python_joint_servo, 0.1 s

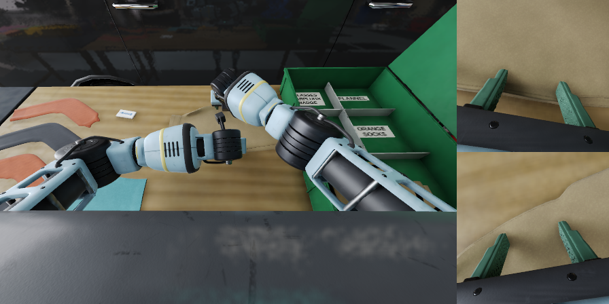R joints 93 -12 -72 27 -139 60 44, 713 10 19, 50 0 -87, 1 -100 1, 70. L joints 82 15 -85 103 -152 91 86, 499 4 21, 55 0 -84, 2 -100 1, 69. Torso joints 441. Base. Head 0 58. Camera 162 0 519, 53 0 -85, 0 -100 0
right.servo_j([1.616, -0.208, -1.263, 0.474, -2.420, 1.040, 0.769])
right.gripper.move(0.070)
left.servo_j([1.438, 0.258, -1.487, 1.794, -2.656, 1.582, 1.504])
left.gripper.move(0.069)
torso.move(0.441)
base.move(0.000, 0.000, 0.000)
head.move(0.002, 1.010)

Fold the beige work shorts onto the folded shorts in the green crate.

right.servo_j([1.612, -0.221, -1.263, 0.440, -2.416, 1.023, 0.756])
left.servo_j([1.435, 0.259, -1.488, 1.789, -2.657, 1.574, 1.502])
